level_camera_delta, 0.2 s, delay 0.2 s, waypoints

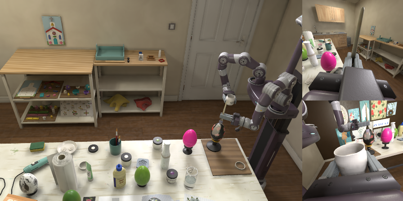R 723 1210 1666, -8 3 -100, -100 -1 8, 73. L 562 1121 1365, -92 0 39, 38 16 91, 10. Base. Camera 1407, 3 59 80, 100 -5 0

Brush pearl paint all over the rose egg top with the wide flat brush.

R500500499500500500490 L480480460547500481490 B500500500
